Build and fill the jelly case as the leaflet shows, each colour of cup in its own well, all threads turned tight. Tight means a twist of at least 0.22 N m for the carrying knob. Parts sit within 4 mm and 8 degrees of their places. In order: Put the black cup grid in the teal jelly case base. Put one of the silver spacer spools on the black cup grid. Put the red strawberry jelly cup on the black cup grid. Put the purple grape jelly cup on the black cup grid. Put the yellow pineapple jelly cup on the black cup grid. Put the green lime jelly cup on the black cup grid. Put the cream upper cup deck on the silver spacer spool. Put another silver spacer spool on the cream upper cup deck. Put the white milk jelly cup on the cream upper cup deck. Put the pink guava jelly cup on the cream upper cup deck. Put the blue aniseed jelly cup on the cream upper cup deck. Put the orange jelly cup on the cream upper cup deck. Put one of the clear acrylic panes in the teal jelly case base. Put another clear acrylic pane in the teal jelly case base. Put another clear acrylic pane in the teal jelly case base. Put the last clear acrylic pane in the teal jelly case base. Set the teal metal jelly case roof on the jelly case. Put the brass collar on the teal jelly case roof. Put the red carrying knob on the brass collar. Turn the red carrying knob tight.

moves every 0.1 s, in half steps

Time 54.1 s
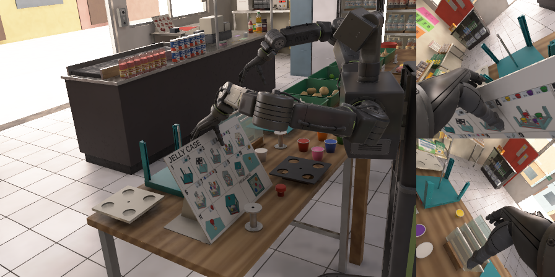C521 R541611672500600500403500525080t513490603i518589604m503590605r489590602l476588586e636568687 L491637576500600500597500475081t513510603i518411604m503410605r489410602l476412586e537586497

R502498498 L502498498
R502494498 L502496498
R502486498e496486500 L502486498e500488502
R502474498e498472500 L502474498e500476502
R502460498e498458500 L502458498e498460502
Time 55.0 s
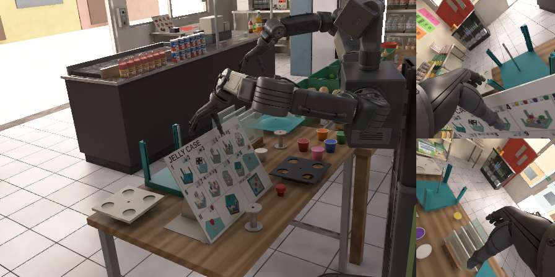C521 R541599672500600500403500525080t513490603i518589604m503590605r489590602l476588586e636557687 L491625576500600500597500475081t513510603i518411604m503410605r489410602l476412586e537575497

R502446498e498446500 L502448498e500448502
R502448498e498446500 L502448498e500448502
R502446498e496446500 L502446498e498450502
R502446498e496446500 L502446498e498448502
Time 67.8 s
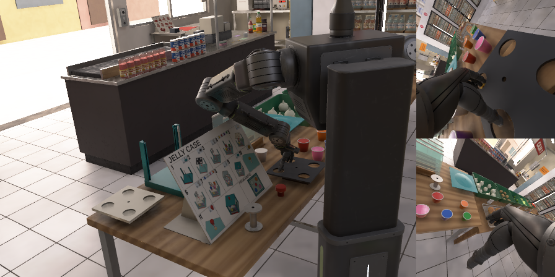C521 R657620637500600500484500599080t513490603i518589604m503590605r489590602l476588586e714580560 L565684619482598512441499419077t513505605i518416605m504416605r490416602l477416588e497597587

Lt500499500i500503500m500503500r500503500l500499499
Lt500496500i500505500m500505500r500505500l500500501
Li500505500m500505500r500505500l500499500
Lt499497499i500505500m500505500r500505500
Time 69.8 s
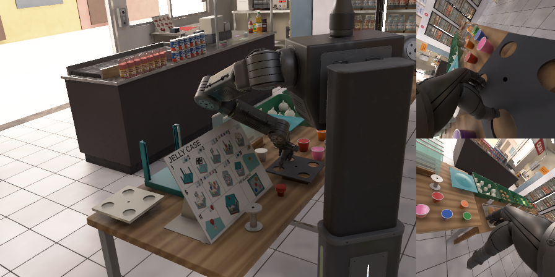C521 R657620637500600500484500599080t513490603i518589604m503590605r489590602l476588586e714580560 L564680619482598512441499419053t513494605i517428605m503428605r489433602l477433592e496595587

L478416509500510498500
L471398513498512498500
L465388514498514500500
L463384516498514500500e454394488
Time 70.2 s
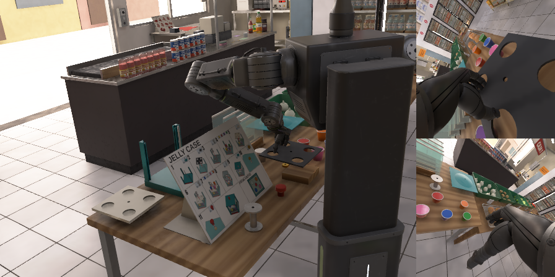C521 R657620637500600500484500599080t513490603i518589604m503590605r489590602l476588586e714580560 L559663621483598513435499424053t513494605i517428605m503428605r489433602l477433592e489582587

L463384516500514500500e461390484
Re500498502 L463384516500514498500e459398474
L463384514498514498500e460408462
L463384516498516498500t500466492m501511498e460418454
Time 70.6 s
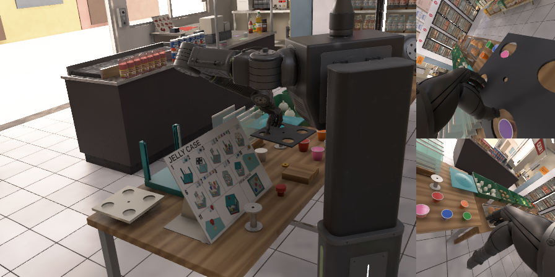C521 R657620637500600500484500599080t513490603i518589604m503590605r489590602l476588586e714580560 L553644625485598514429499430053t513494605i517428605m503428605r489433602l477433592e482564583

L463384516498516500500e462420450
L463386516500516500500e470426451
L459390516500514498500e472434447
L449406520500514498500e470456445
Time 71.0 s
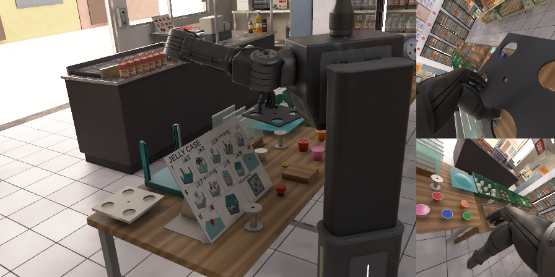C521 R657620637500600500484500599080t513490603i518589604m503590605r489590602l476588586e714580560 L547625628486598515423499437053t513494604i517428605m504428605r489432602l477433592e476552574

L435426525498514498500e465486442
L416454532498516498500e464510446
L402476536498516498500e466522450
L394492539500516500500
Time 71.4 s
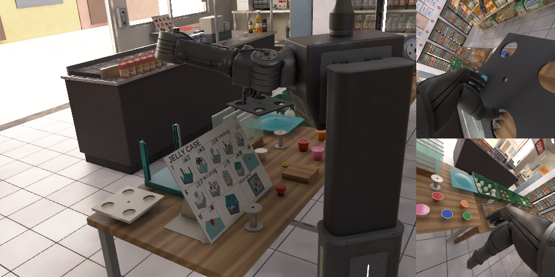C521 R657620637500600500484500599080t513490603i518589604m503590605r489590602l476588586e714580560 L532617634489598515417499444053t513494604i517428605m504428605r489432602l477433592e469551564

L390498539500514500500
L390498539500514500500
L390498537500516500500
L390498537500516500500
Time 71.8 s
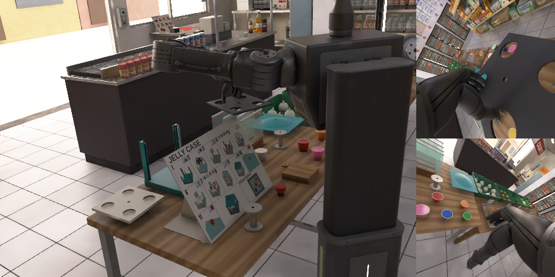C521 R657620637500600500484500599080t513490603i518589604m503590605r489590602l476588586e714580560 L513617641490598516413499451053t513494604i517428605m504428605r489432602l477433592e466556559

L392500537500516500500
L404500534500514500500
L423498527500512500500e507512518
L451498516e507500516
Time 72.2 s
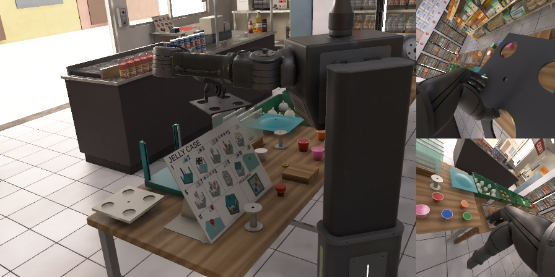C521 R657620637500600500484500599080t513490603i518589604m503590605r489590602l476588586e714580560 L497618647492598516409500459053t513494604i517428605m504428605r489432602l477433592e466561560

Le505496512
hold
Lt499466493i500520497r501504500
hold
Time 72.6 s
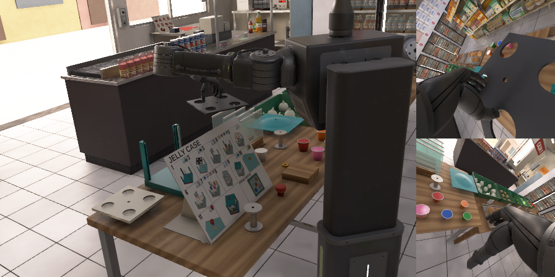C521 R657620637500600500484500599080t513490603i518589604m503590605r489590602l476588586e714580560 L496618648492598517409500459053t512494604i517428605m504428605r490432602l477433592e466560561

hold
hold
Lt502466493r500505500
L502498496
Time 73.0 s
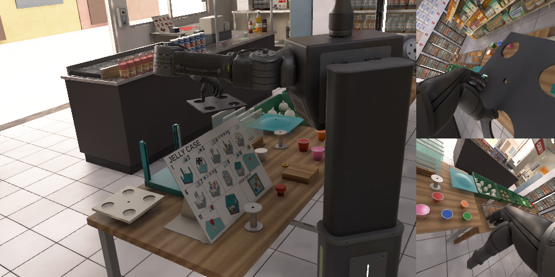C521 R657620637500600500484500599080t513490603i518589604m503590605r489590602l476588586e714580560 L496618648492598517409499459053t510494604i518429605m504428605r490432602l477433592e466560561

hold
Lt504466493
hold
hold
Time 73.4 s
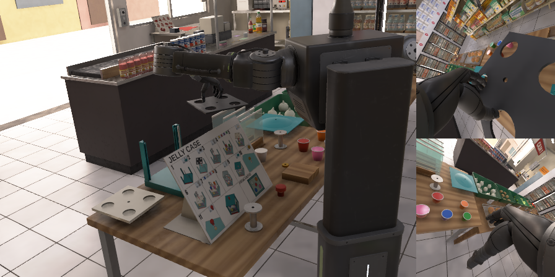C521 R657620637500600500484500599080t513490603i518589604m503590605r489590602l476588586e714580560 L496618648492598517409499459053t512494605i518428605m504428605r490432602l477433592e466560561

B502499503
B506496514
B513492528
B519488543
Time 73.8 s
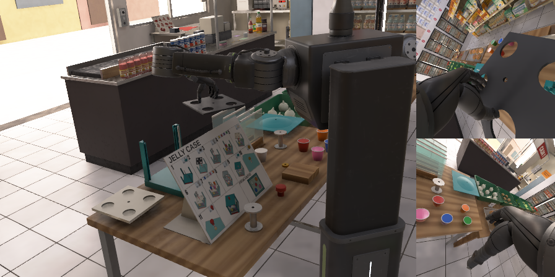C521 R651619644500600500478500598080t513490603i518589604m503590605r489590602l476588586e713580568 L490617645491598517411500454053t512494605i518428605m504428605r490432602l477433592e466560559

B525485554
B530483563
B533482569
B533481573
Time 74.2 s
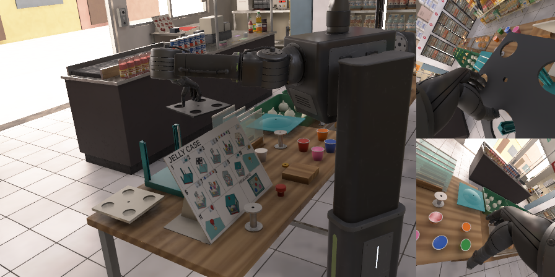C521 R631620669500600500460500592080t513490603i518589604m503590605r489590602l476588586e707580603 L473618639488598514422499438053t512494605i518428605m504428605r490432602l477433592e465560549

B533481572
L500496494 B531482568
B528484560
B523487550
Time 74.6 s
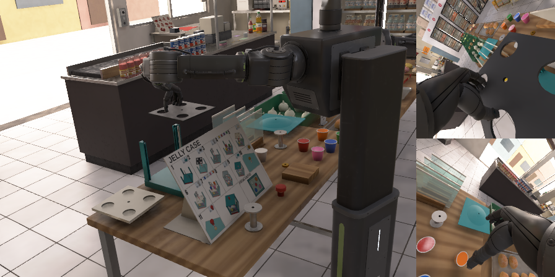C521 R605620688500600500443501582080t513490603i518589604m503590605r489590602l476588586e692580640 L456618628485598511436499423053t512494605i518428605m504428605r490432602l477433592e467560537

B517490537
B510494523
B504498509
hold
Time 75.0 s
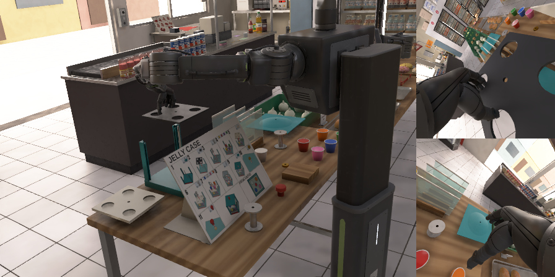C521 R597620693500600500438500579080t513490603i518589604m503590605r489590602l476588586e684581652 L452618624485598511440499420053t512494605i518428605m504428605r490432602l477433592e468560533

hold
hold
hold
hold
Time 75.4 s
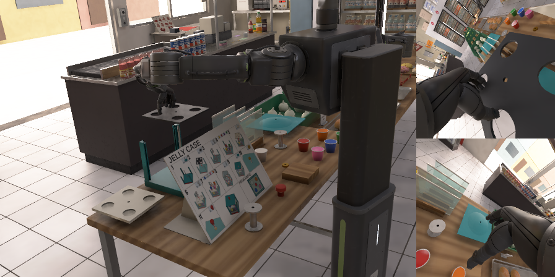C521 R597620693500600500438500579080t513490603i518589604m503590605r489590602l476588586e684580652 L452618623485598511440499420053t512494605i518428605m504428605r490432602l477433592e468560533

hold
hold
L502500496
L502518496
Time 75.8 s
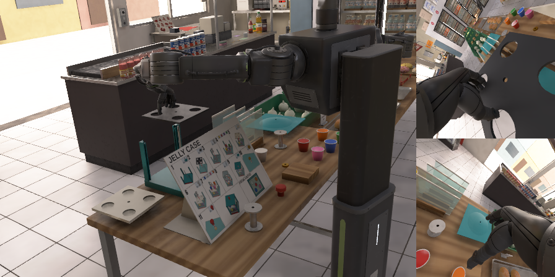C521 R597620692500600500438500579080t513490603i518589604m503590605r489590602l476588586e684580652 L452618623485598511440499420053t512494605i518428605m504428605r490432602l477433592e468560533

L502538496t503466493
L502552496
L502556494
L502538494500498500500
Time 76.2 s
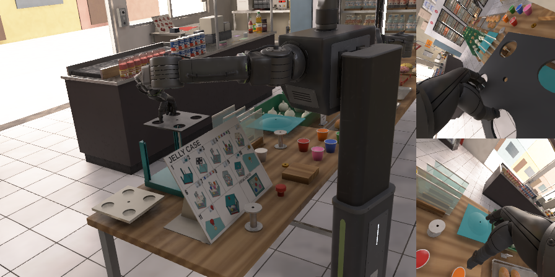C521 R597620693500600500438500579080t513490603i518589604m503590605r489590602l476588586e684580652 L452627623485598511440499420053t513494605i518428605m504428605r490433602l477433592e467563534

hold
L502504496
hold
hold
hold
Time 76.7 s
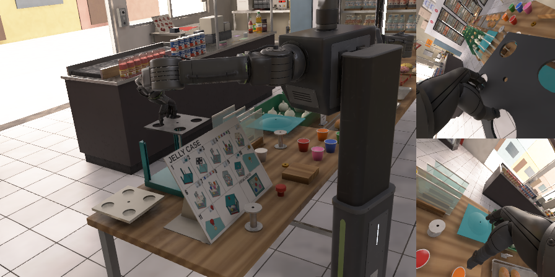C521 R597620693500600500438500579080t513490603i518589604m503590605r489590602l476588586e684580652 L452629623485598511441499419053t513494605i518428605m504428605r490433602l477433592e467565534

L502498500500502498500
L502500502500504498500
L504500502500506498500
L504502502
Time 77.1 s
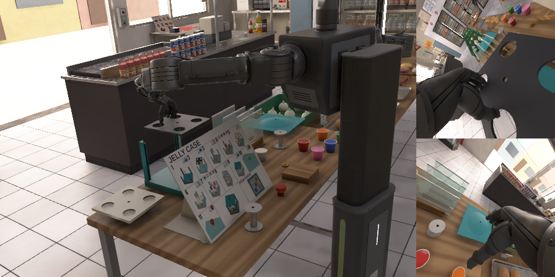C521 R597620693500600500438500579080t513490603i518589604m503590605r489590602l476588586e684580652 L452629623486598511439500421053t513494605i518428605m504428605r490433602l477433592e467565535

hold
hold
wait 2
L502500498500502498500
L502502498
